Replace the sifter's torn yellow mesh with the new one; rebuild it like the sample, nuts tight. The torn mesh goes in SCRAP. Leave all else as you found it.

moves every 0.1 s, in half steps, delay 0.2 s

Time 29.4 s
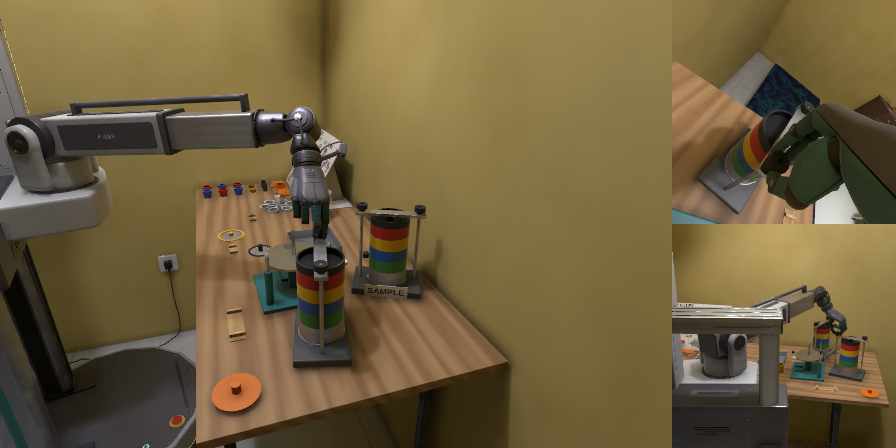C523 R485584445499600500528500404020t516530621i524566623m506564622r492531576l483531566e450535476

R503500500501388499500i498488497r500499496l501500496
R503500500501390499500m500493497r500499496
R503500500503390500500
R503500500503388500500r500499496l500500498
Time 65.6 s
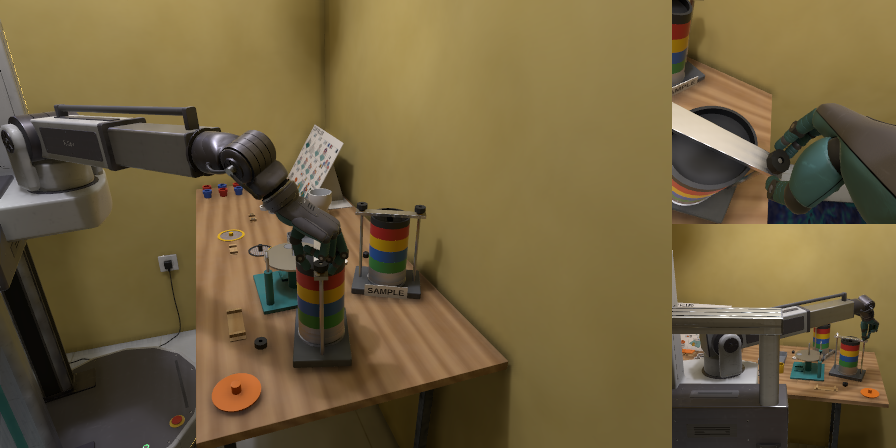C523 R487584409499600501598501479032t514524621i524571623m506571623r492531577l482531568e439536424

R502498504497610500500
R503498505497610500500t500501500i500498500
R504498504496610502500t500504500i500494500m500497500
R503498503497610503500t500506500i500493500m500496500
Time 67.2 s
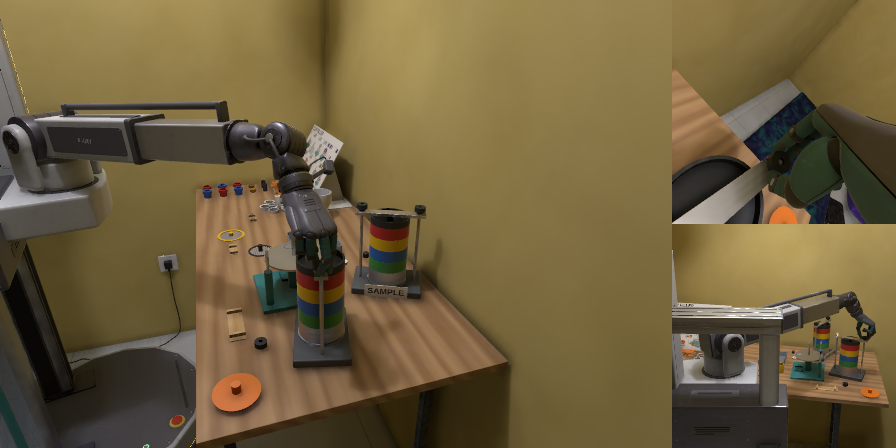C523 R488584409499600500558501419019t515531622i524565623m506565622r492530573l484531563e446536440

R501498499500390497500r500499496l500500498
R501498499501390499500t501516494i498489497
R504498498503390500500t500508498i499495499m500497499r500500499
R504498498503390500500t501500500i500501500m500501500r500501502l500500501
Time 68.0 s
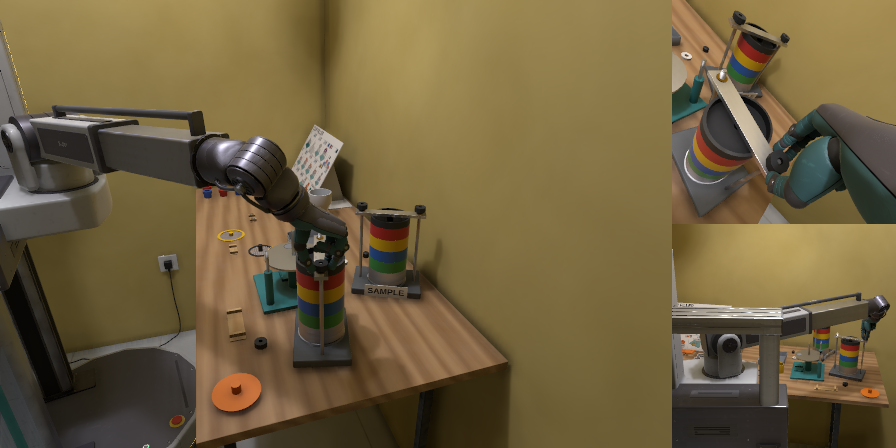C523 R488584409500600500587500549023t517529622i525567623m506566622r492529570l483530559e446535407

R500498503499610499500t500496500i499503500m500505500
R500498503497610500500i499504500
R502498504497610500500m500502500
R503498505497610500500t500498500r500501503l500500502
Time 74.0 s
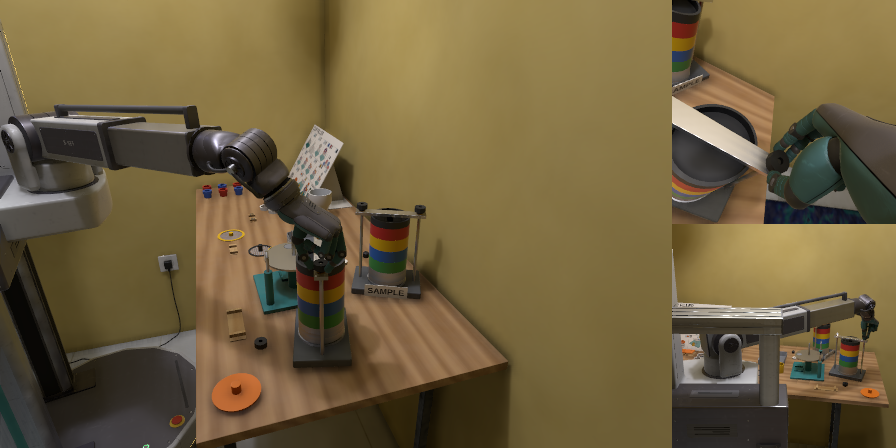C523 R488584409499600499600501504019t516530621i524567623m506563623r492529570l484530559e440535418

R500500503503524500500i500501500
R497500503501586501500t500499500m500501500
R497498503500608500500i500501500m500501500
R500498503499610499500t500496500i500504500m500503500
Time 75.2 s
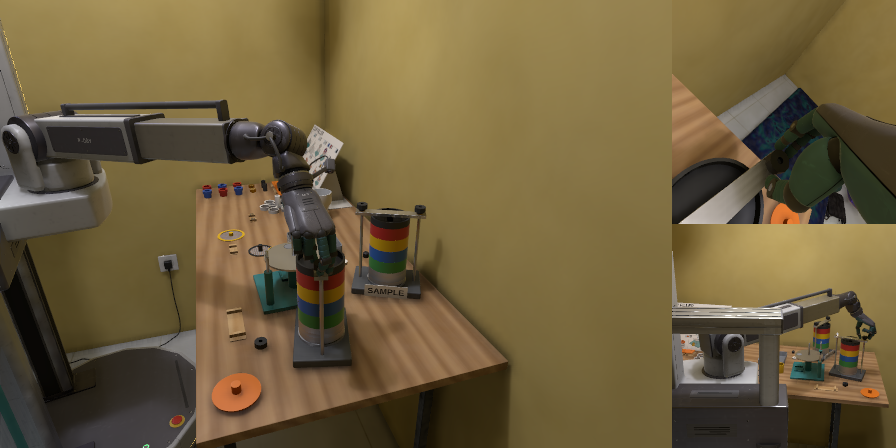C523 R487584409500600502536502407031t515525622i524571623m506571623r492530575l483531565e451535443

R504498504499610501500t500504500i500494500m500495500
Rt500499500i500498500m499500500
R501498501500476503500t501506498i499495499m500497499r500500498l501500499
R499498501500414503500t502513496i498493498m500494498r501499496l502499496
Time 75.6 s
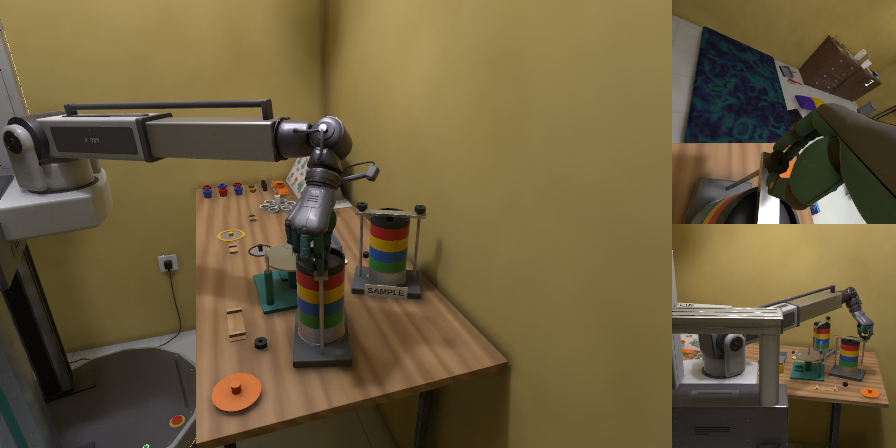C523 R488583410501600501457501410023t515528622i524567623m506566623r491531578l481532570e472535445

R499498501499392501500t501516495i498491498m500493497
R500498500499390499500t500516494i499490497m500493497r500499496l502499496
R500498500500390497500t500515495r500499496l502499496
R500498500501390499500r500499496
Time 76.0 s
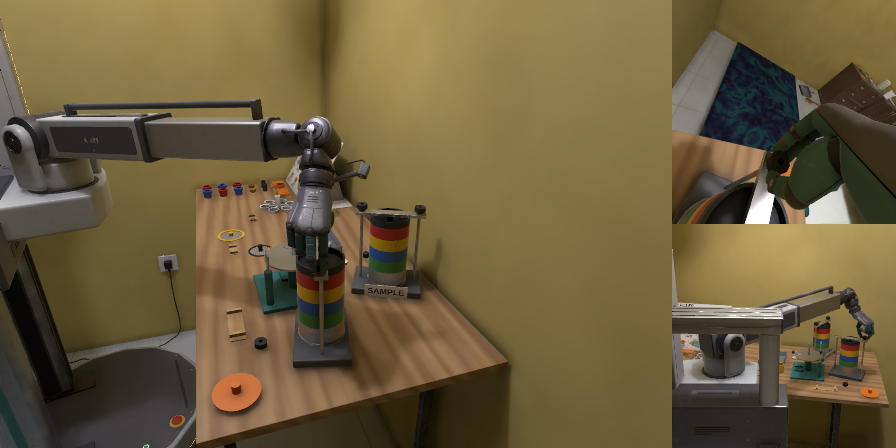C523 R488584410499600501499501400020t516530621i524566623m506565622r492530576l483531567e461535446

R501498499501390499500t500514495i498490498r500499496l501499496
R501498499500392497500r500499496
R501498499500392497500
R501498499501390499500r500499496l500500498
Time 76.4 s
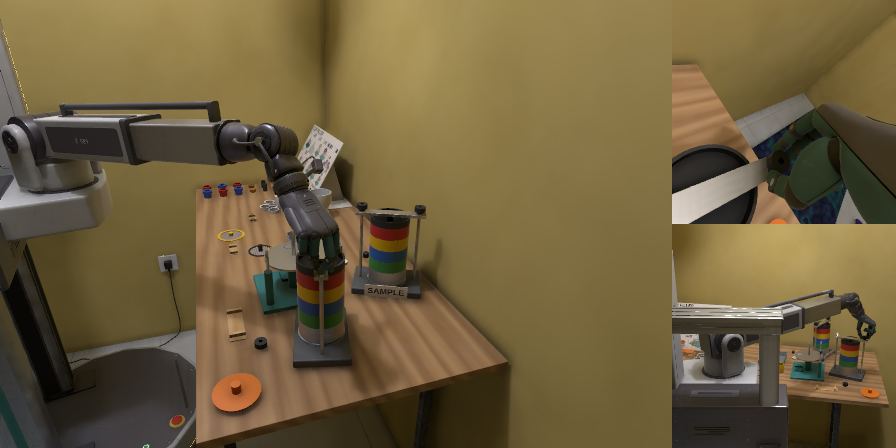C523 R488584409498600501572502431020t516531621i525566623m506565622r492529572l484530563e444535437

R503498500501390499500
R503498500503390500500t500507498i499495499m500496499r500500498
R503498500503390500500t501500500i500501500m500499500r500501502l500500501
R504498501503414500500t500499500m500501500
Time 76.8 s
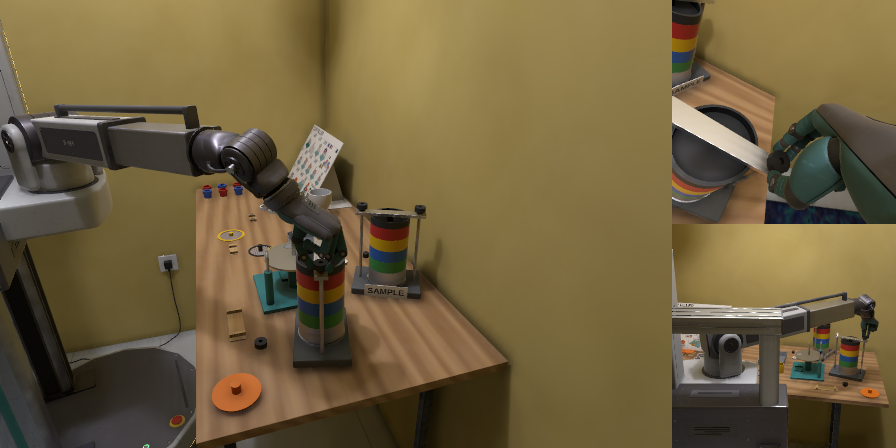C523 R488583409499600499600501504020t515531621i524566623m506565622r492528569l484530559e440535418

R503498500503458500500i500501500
R501500501503488500500t499500500m500501500
Rt499499500i500501500m500502500
Rt500497500i500503500m500504500
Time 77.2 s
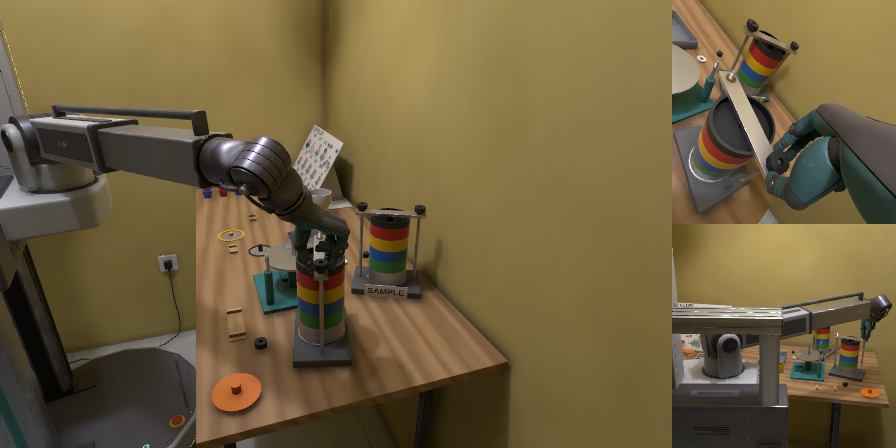C523 R488583409500600500581500559023t516529622i524568623m506566622r492529570l483530560e448535404

Ri500503500
Rt500498500l500500502
R502498504500528500500t500498500r500501503l500500504
R500498503499572501500l499502507
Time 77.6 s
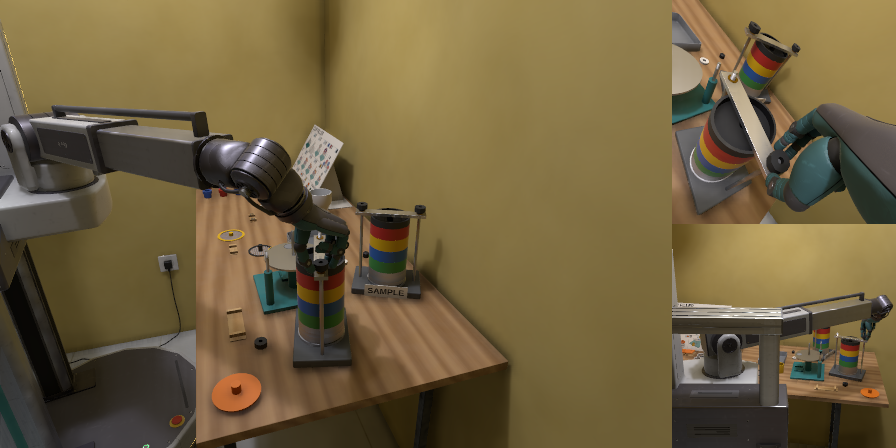C523 R488583409500600501580500560028t516527621i524570623m506570622r492529571l483530560e448535404

R499498504497600500500t499498500m500501500r499502504l499501505
R499498504499608499500r499501503
R499498504499610499500i499500500r499501503l500501502
R499498504497610500500l500501502
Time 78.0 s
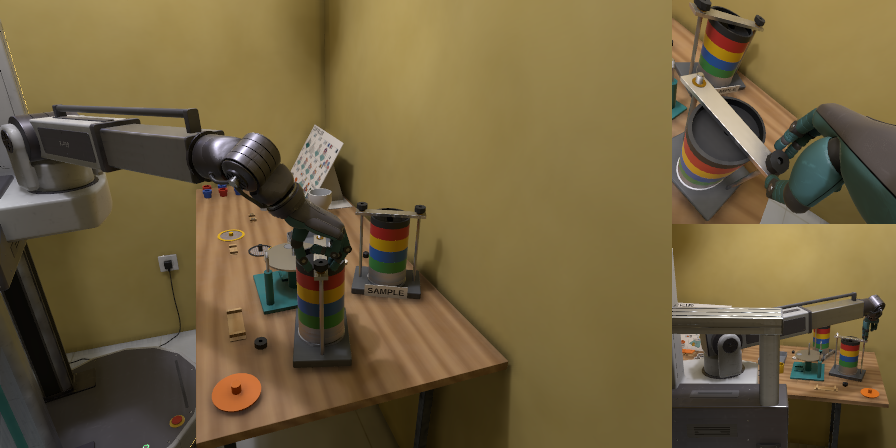C523 R488583409499600501598501520031t516525621i524571623m506570622r492530574l482531566e442535414

R500498506497610500500r500500502l500501502
R503498505496610499500l500501502
R503498505496610499500l500501502
R502498504497608500500i500498500l500501502
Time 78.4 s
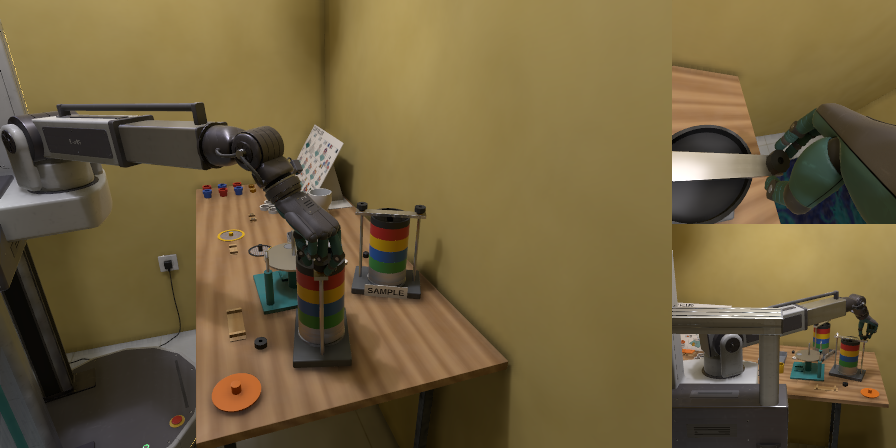C523 R487584409499600502581502442032t515524621i523571623m506571623r491531577l482531568e441535433

R502498504497610503500t500503501i500494500m500497501
R504498504497610503500t500504501i500493500m500496501
R504500504499610501500t500504500i500494499m500495500l500500501
R503500503499610501500t500505500i500498500m500494500
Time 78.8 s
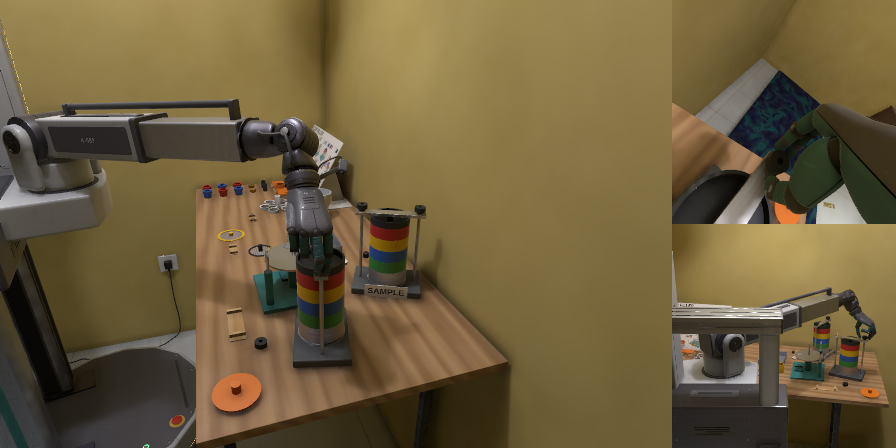C523 R487583410500600501514501401031t515524622i523569623m506571623r491531578l482532570e457535445

R502498504497554503500t500502499i500496499m500498499
R500498503499466504500t501509497i499493499m500496498r500500497l501500499
R499498501501410501500t502514495i499489498m500493497r500499496l502499496
R499498501500392500500t501516495i498488498m500492497
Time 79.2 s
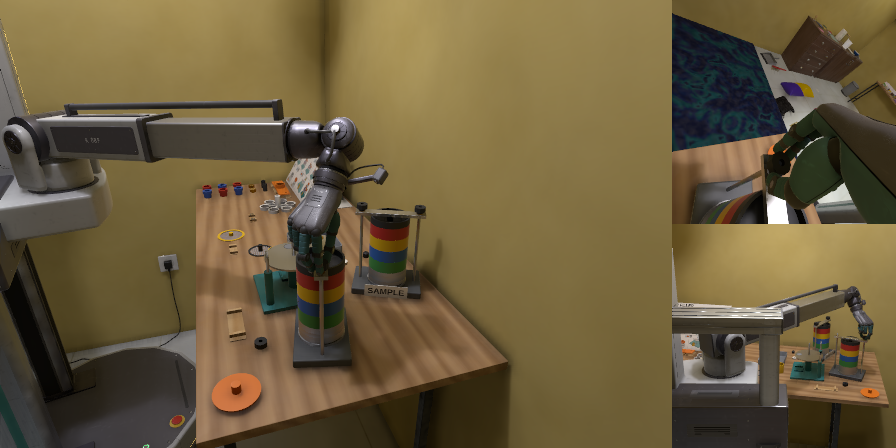C523 R488583410501600500451500413023t515528622i524566623m506566623r491531578l482532570e475535444

R499498501500390500500t501516494r500499496l502499496
R500498500500390500500r500499496l501499496
R500498500499390499500r500499496l501499496
R500498500500390497500r500499496l501499496
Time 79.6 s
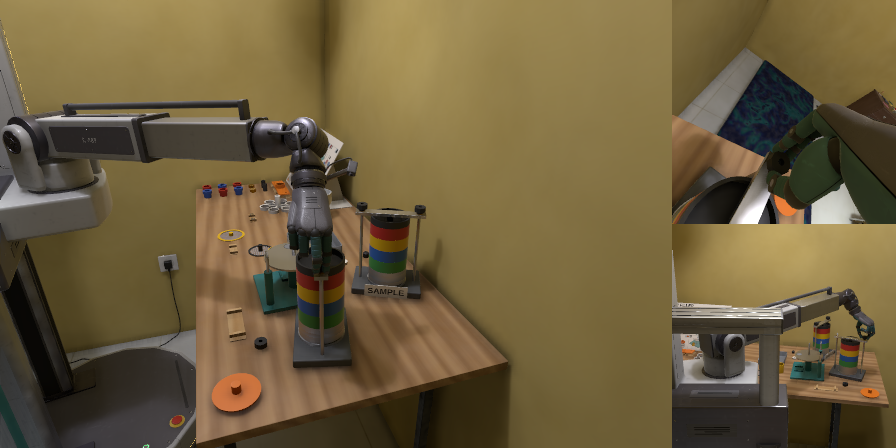C523 R488583409499600501521501402020t516530622i524565623m506564622r491530575l483531566e456535445

R499498499501390499500r500499496l501500496
R500498497501390499500
R501498499501390499500t500516495r500499496
R501498499501390499500t500515495l500500499
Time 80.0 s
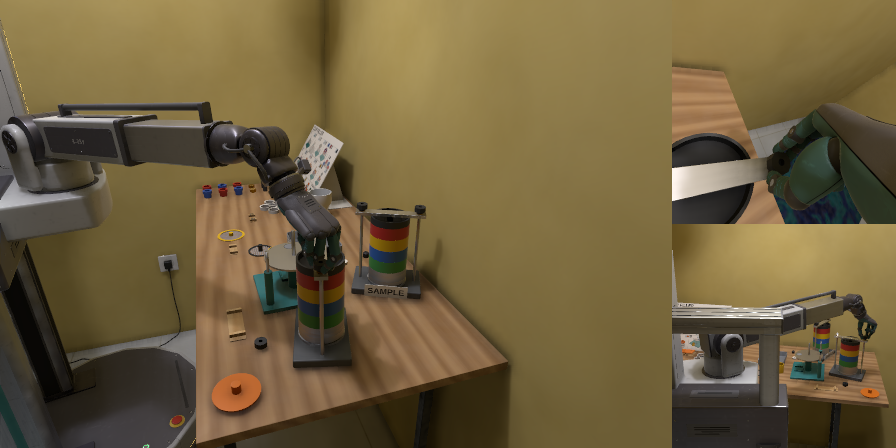C523 R488583409499600500586501448019t516530621i524564623m506564622r492529571l484530561e441535433

R501498499503390500500t500507498i499495499m500497499r500500499
R503498500503392500500t501500500i500501500m500501500r500501501l500500501
R501498499501446499500
R501500499501534499500t500500499i500501500m500501500r500500501
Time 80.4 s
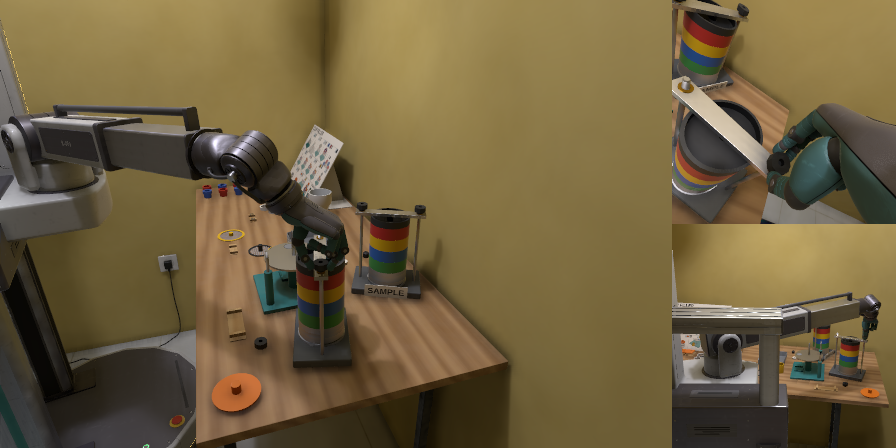C523 R488583409499600499596501527020t516529621i524564623m506564622r492528568l484530558e442535413

R499500501500590500500t499500500i500501500m500501500
R497498503500606500500t499499500m500502500
R499498504500610500500t500496500i499503500m500504500
R500498503497610500500i499504500m500504500
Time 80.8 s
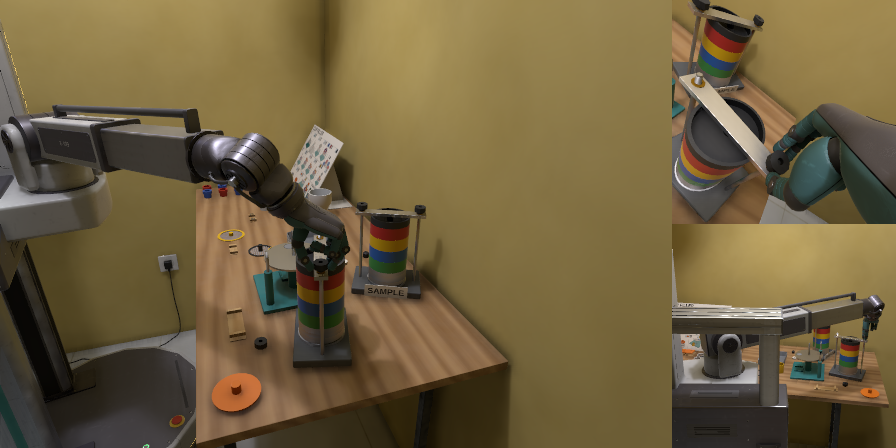C523 R488583409500600500598500519023t516528621i524567623m506566622r492529570l484530559e441535414

R502498504497608500500t500498500i499503499m500502500
R503498505497608500500m500501500r500501502l500500502
R503498505497610500500r500502504l499501505
R502498504497610500500t499500500r500502506l499502510
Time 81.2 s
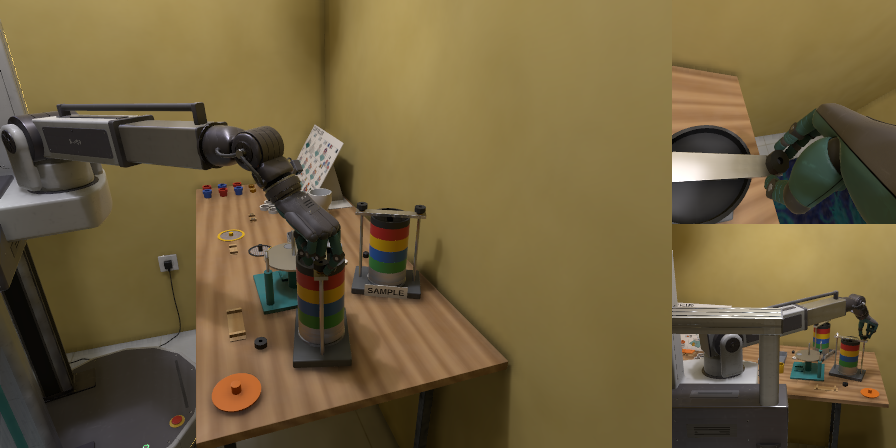C523 R487583409499600501582501442031t516525621i523571623m506570622r492529570l484530559e441535433

R502498504497610500500t499503500i500497500m500497500r500502506l499502510
R504500504497610503500t499504500i500493500m500496500
R504500504499610504500
R504500504500610503500t500504500i500497500m500496500
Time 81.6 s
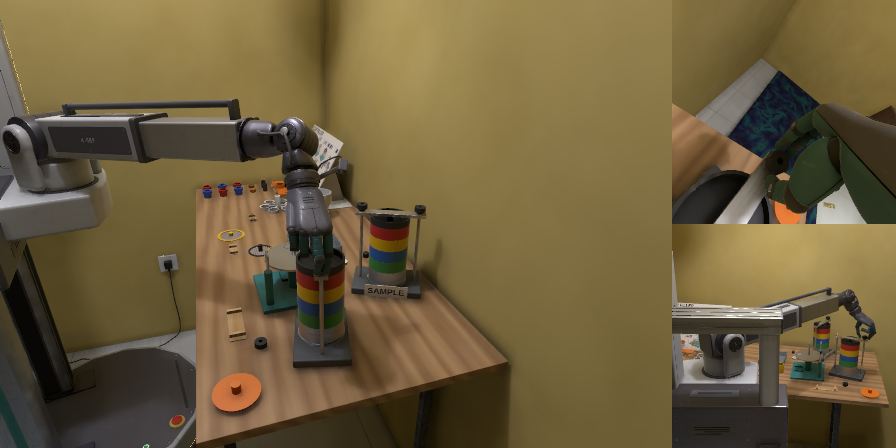C523 R487583410501600501514501401030t515525622i523571623m506569622r492531576l483532568e456535445

R503498503499554501500t500499500i500501500m500501500
R501498501500466503500t501506498i499497499m500498499r500499498l500500499
R499498501500410503500t502512496i499493499m500494498r500499496l501499497
R499498501499394501500t502515495i499492498m499492497l502499496
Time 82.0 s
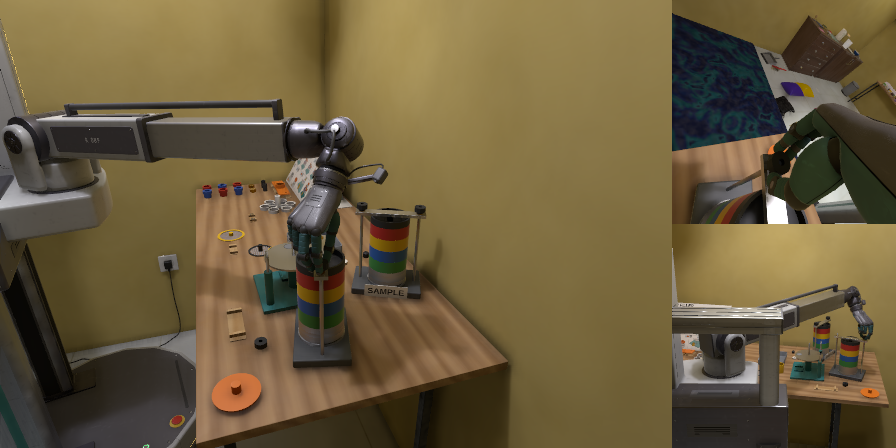C523 R488583410501600500451500413023t515528622i524567623m506566623r492532578l482532570e475535444

R500498500500390500500t501516495i499492498r500499496l502499496
R500498500500390500500t500515495i499492498r500499496l502499496
R500498500501390499500t500516495i499491498m500492497r500499496l501499496
R500498497501390499500r500499496l501499496
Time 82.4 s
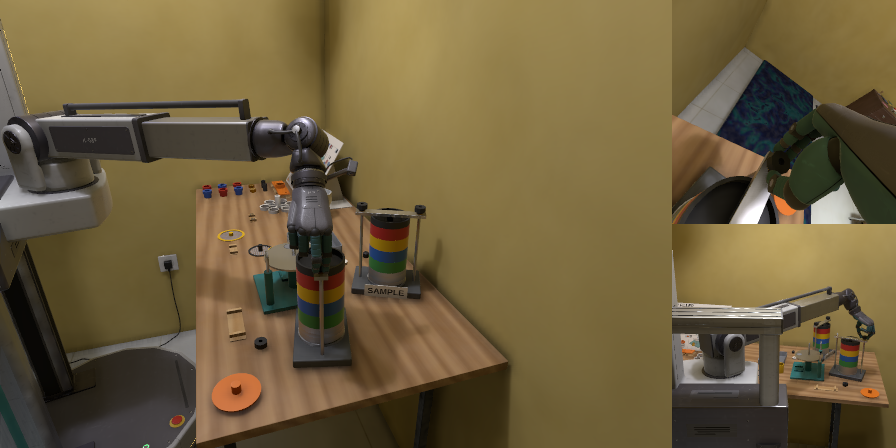C523 R488583410499600501521501402020t516530621i523566623m506565622r492531575l483531566e456535445

R501498499500390497500t500515495r500499496l501500496
R501498499501390499500r500499496
R503498497501390499500t500515495r500499496l500500498
R504498498501390499500t500514495m500493498l500500499
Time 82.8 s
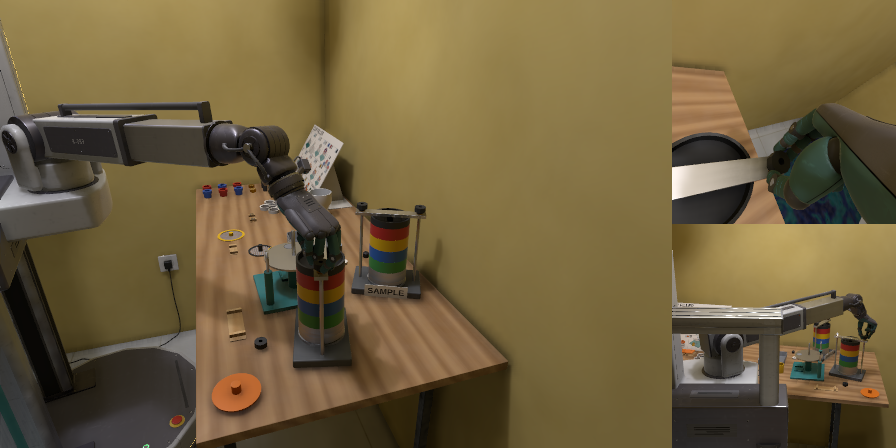C523 R488583409499600500586501448020t516531621i524566623m506565622r492529571l484530561e441535433

R504500498501390499500t500507498i499496499m500497499r500500499
R504500498503390500500t500501500i500501500m500501500r500501502l500500501
R506498500503418500500t500499500
R503498500503462500500i500501500m500501500r500500501
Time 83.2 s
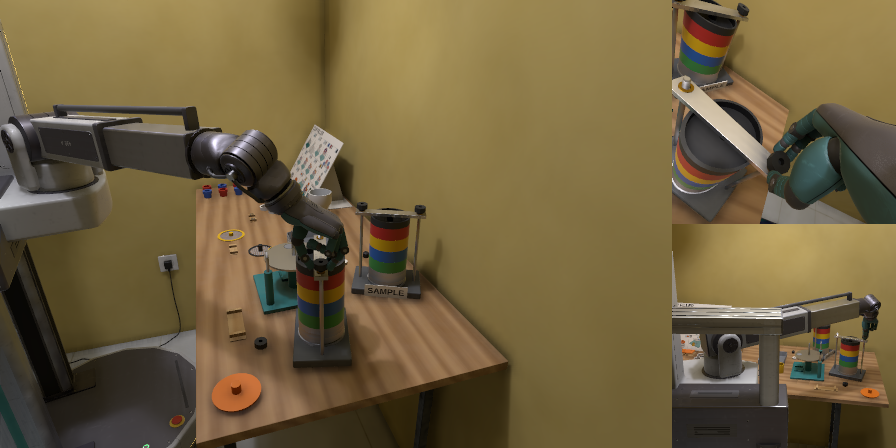C523 R488583409500600499596501526020t516530621i524566623m506565622r492528568l484530559e442535413

Ri500501500m500501500
Rt499499500i500501500m500502500
R503500503t500498500i500502500m500503500
R503500503500526500500
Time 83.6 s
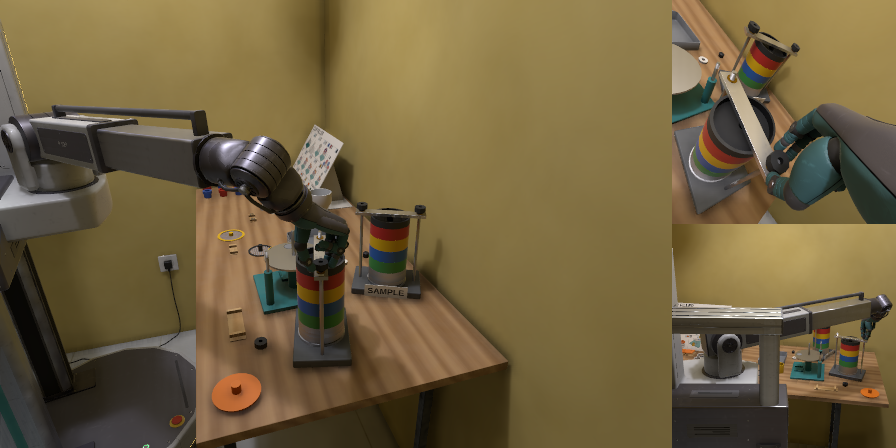C523 R488583409500600500580500560024t516528622i524568623m506567622r492529570l483530560e448535404

R500500503500568500500t500498500r500501502l500500503
R499498504500594500500t500498500m500501500r499501503l500501505
R499498504500602500500m500501500
R499498504497604500500t499498500r499501503l499502506
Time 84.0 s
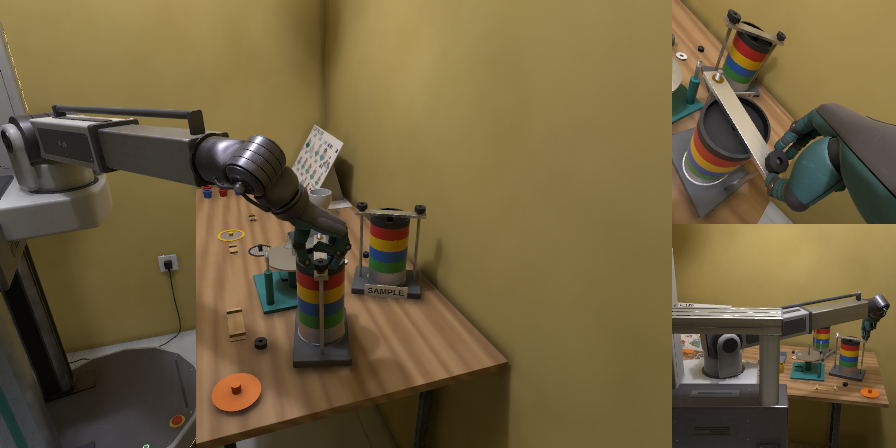C523 R488583409500600500592500539028t516527622i524570623m506569622r492529570l483530560e444535409

R499498504497602500500r500501503
R500498506497602500500r500501503l499501504
R502498504497604500500i500501500m501501500r500501503l500501504
R502498504497604500500t500503500i500497500m501498500
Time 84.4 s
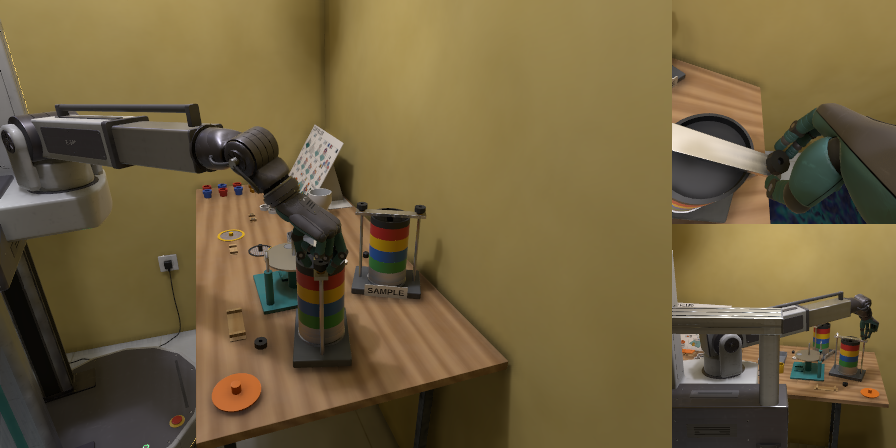C523 R488583409499600501594501465031t515525622i524570623m506570622r491530575l482531566e439535427

R502498504497604500500t500504500i500496500m500496500
R503498505496604502500
R504498504496602502500t500504500i500496500m500496500
R503498503497550500500i500501500m500496500
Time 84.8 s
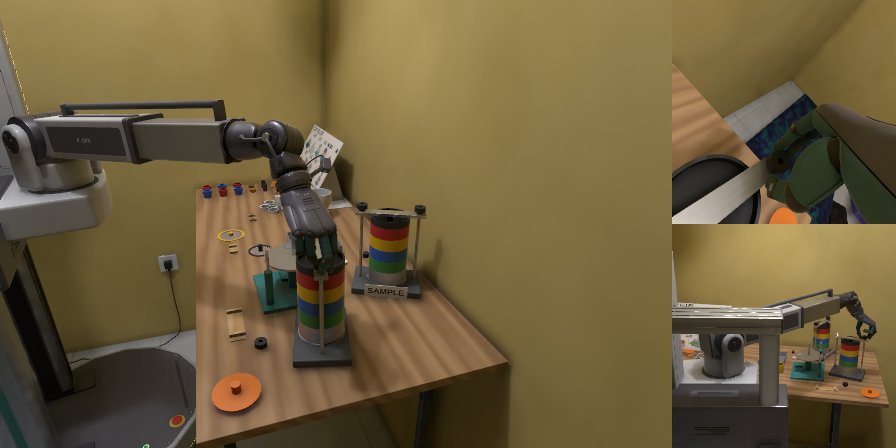C523 R487583409500600502543502410027t515526622i524569623m506569622r491532578l482532570e449535442

R501498501499468501500t500503500i500501500
R497498500500416503500i499497500m500499500
R500500500500400500500t501510497i499493499m500497498r500499497l501500498
R501500499500396500500t501516494i499490498m500493497r500499496l501499496
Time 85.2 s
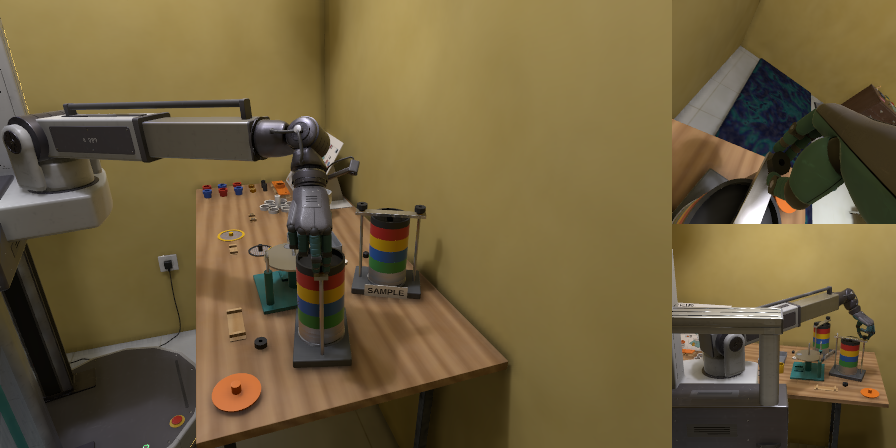C523 R488583410500600500515500401023t515529622i524568623m506566623r491532578l482532570e457535445

R503500500500396500500t501517494i499490498l502499496
R503498500501398499500t501517494i499490498m500492498r500499496l501499496
R503498500501398499500r500499496l501500496
R504500498501396499500m500492497r500499496l501499496
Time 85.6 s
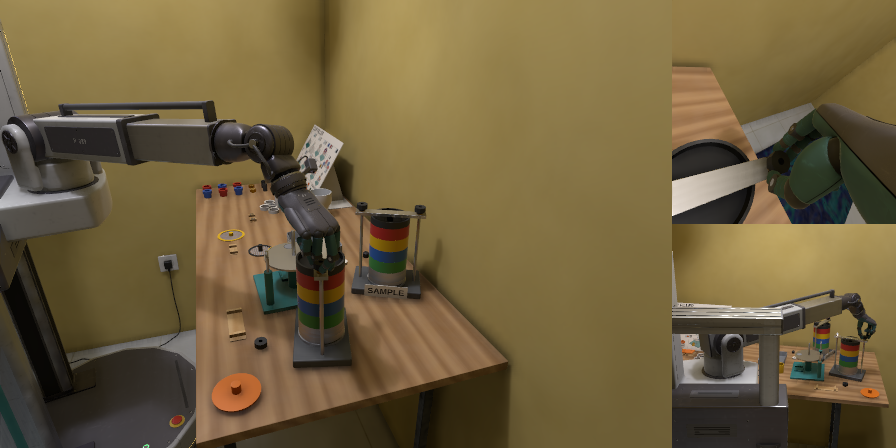C523 R488583409499600500579501438020t516530621i524566623m506565622r492531575l483531566e442535435

R503500500503396500500
R504500501503396500500t500508498i499496499m500497499r500500499l501500500
R504500501503396500500t499500500i500501500m500501500r500501502l500500502
R504500501503448500500t500499500
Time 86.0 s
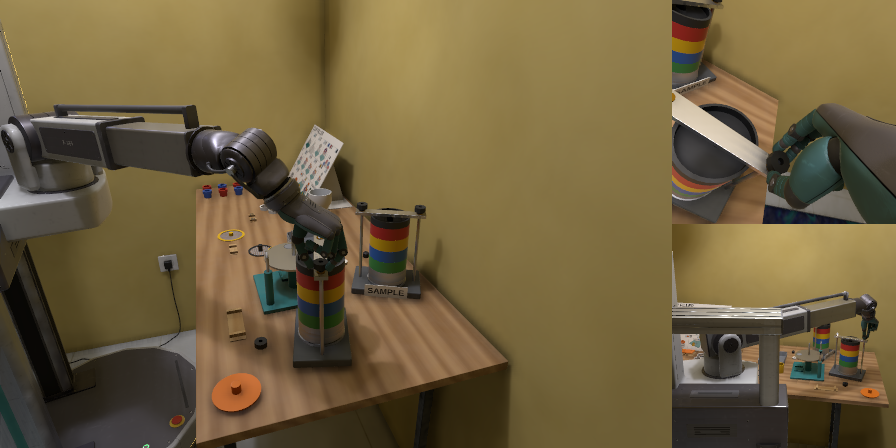C523 R488583409499600499600501510020t516530622i524566623m506564622r492530571l484530562e441535417

R501500501503532500500i500501500m500501500
R499500504500586500500t500500499i500501500m500501500l500501501
R499498504500600500500t500499500i500501500m500502500
R500498503500602500500t500496500i500504500m500504500
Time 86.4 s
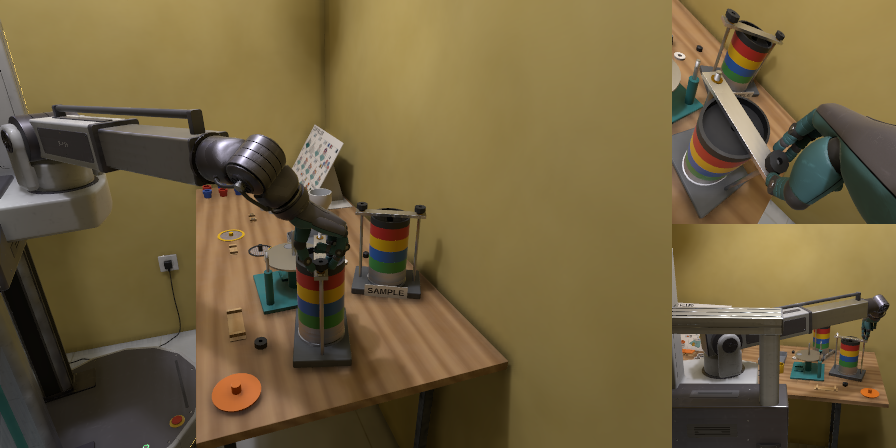C523 R488583409499600500592500539023t515528622i525567623m506565622r492531573l483530563e444535409

R500498503497604500500m500504500
R500498506497604500500t500498500r500500501l500500502
R502498507497604500500t500501500i499498499m500501500r500501504l499501506
R503498505497604500500t500505500i499493499m500496500l499501507
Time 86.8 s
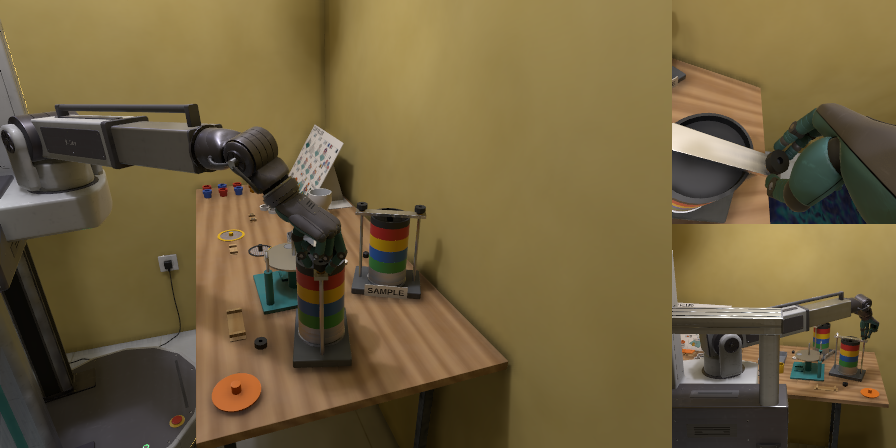C523 R488583409499600501594501465029t515525622i525571623m506569622r492531574l483531564e439535427

R502498504497604500500i499494500
R503498503496604502500t500504500i500497500
R503498503497604503500t500504500i500503500m500496500
R503498503499550501500t501504499i500498500m500499500l500501500
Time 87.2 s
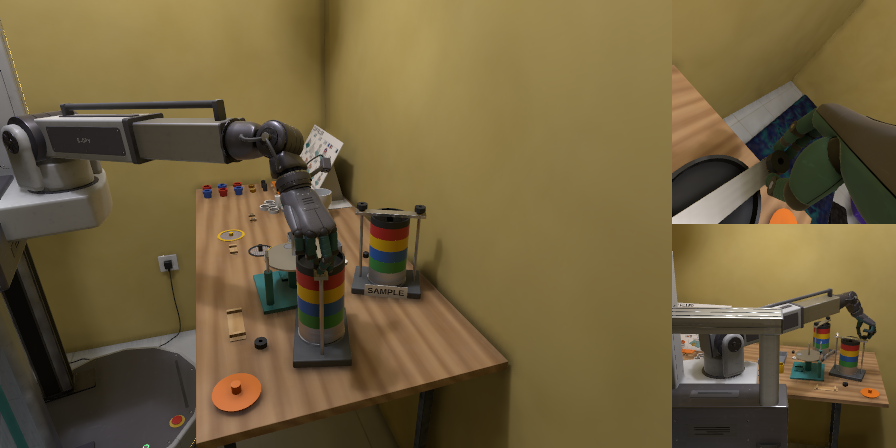C523 R487583409500600501544501410024t515528622i524568623m506567623r492532578l482532570e449535442

R503498503499468501500t502511497i499494499m500496499r500499496l501500497
R500500500499416501500t502514495i499491498m500494497l502499496
R500500500500400500500t501512496i499494499r500499496l502499496
R501498499500398500500t500513495i499494498r500499496l502499496
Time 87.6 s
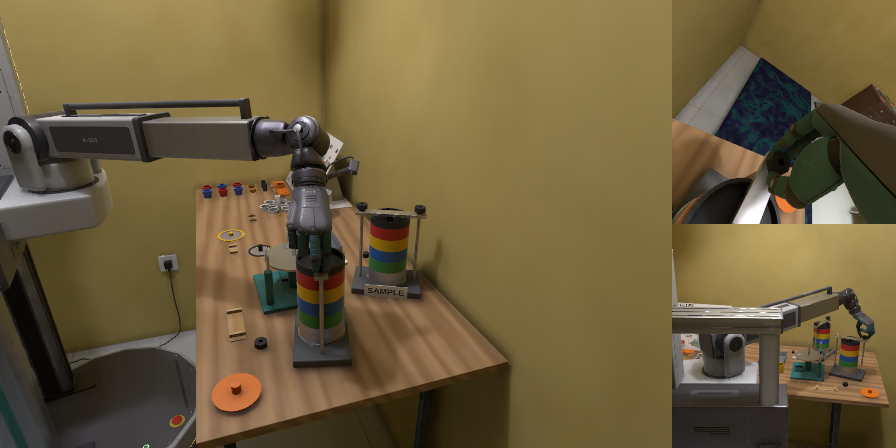C523 R488583410500600501515501401021t515530622i524567623m506566623r492532578l482532570e457535445

R501498499500396500500t500514495i499492499m500494498r500499496l501499496
R503500500501396499500t500515494i499492498r500499496l501499496
R504498498501398499500r500499496l501499496
R504500498501398499500m500493498r500499496
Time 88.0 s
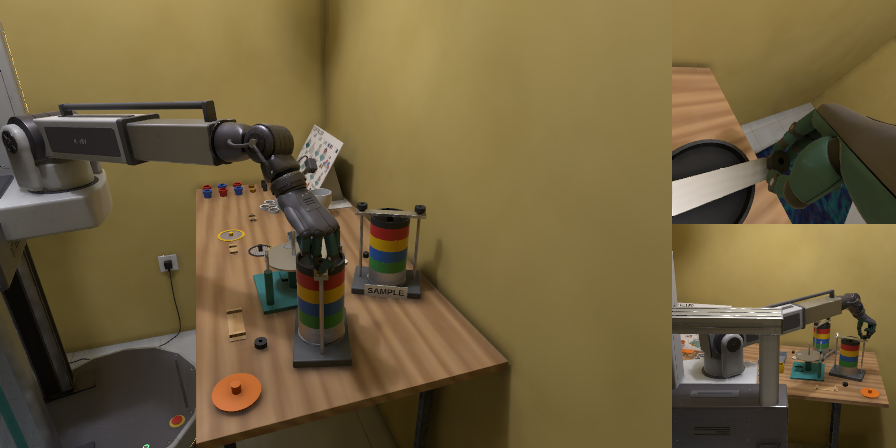C523 R487583409499600500579501438020t516531621i524567623m506565622r492530573l484531564e442535435

R506500500503396500500t500514495
R506498500503396500500t500507498i499497499m500497499r500500499
R506500500503396500500t500501500i500501500m500501500r500501502l500500502
R504500501503422500500t500499500
